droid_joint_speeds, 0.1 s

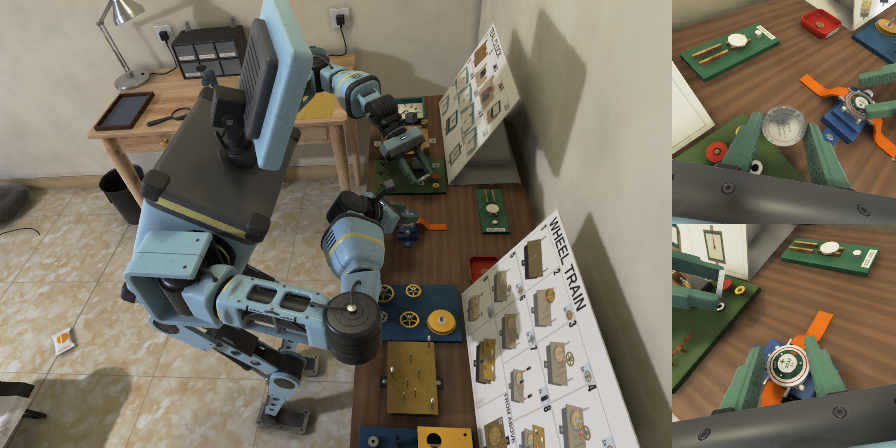R joints 121 17 -94 123 -147 66 78, 472 98 917, 60 56 -57, 67 -74 -2, 40. L joints 114 79 -84 128 -92 35 -2, 502 230 929, 53 -62 -58, -77 -64 -1, 42. Torso joints 331. Base. Camera 525 -734 1747, -20 68 -71, 98 15 -13

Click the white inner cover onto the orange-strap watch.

[0.12, 0.00, -0.04, 0.00, 0.07, -0.04, 0.06, 0.63, 0.00, 0.00, 0.00, 0.00, 0.01, 0.00, 0.00, 0.71, -0.002, 0.000, 0.000, 0.00]
